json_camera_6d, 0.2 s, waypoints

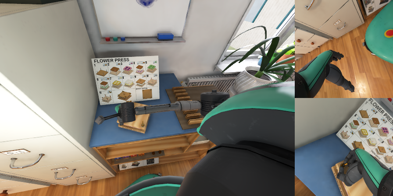R -144 119 585, -9 70 71, -40 -68 61, 6, tips 24 32 106, 18 62 107, 6 43 75, -10 40 66, -22 39 60. L -358 818 459, -1 92 39, 53 33 -78, 96, tips 15 12 123, 21 -106 124, 4 -106 125, -13 -107 122, -28 -104 102. Base. Head -33 43. Camera 1368, 3 -70 -72
{"right": {"position": [-0.144, 0.119, 0.585], "rotation": [-0.911, 0.231, -0.342, -0.402, -0.681, 0.612], "gripper": 0.006, "thumb": [0.024, 0.032, 0.106], "index": [0.018, 0.062, 0.107], "middle": [0.006, 0.043, 0.075], "ring": [-0.010, 0.040, 0.066], "little": [-0.022, 0.039, 0.060]}, "left": {"position": [-0.358, 0.818, 0.459], "rotation": [0.847, -0.200, 0.492, 0.532, 0.331, -0.779], "gripper": 0.096, "thumb": [0.015, 0.012, 0.123], "index": [0.021, -0.106, 0.124], "middle": [0.004, -0.106, 0.125], "ring": [-0.013, -0.107, 0.122], "little": [-0.028, -0.104, 0.102]}, "base": [0.000, 0.000, 0.000], "head": [-0.571, 0.746]}

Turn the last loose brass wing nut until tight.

{"right": {"position": [-0.145, 0.115, 0.582], "rotation": [-0.728, 0.441, -0.526, -0.679, -0.569, 0.464], "gripper": 0.006, "thumb": [0.029, 0.032, 0.104], "index": [0.016, 0.063, 0.107], "middle": [0.006, 0.043, 0.075], "ring": [-0.011, 0.040, 0.066], "little": [-0.021, 0.039, 0.060]}, "left": {"position": [-0.358, 0.818, 0.459], "rotation": [0.847, -0.201, 0.492, 0.532, 0.331, -0.780], "gripper": 0.096, "thumb": [0.015, 0.012, 0.123], "index": [0.021, -0.106, 0.124], "middle": [0.004, -0.106, 0.125], "ring": [-0.013, -0.107, 0.122], "little": [-0.028, -0.104, 0.102]}, "base": [0.000, 0.000, 0.000], "head": [-0.571, 0.746]}
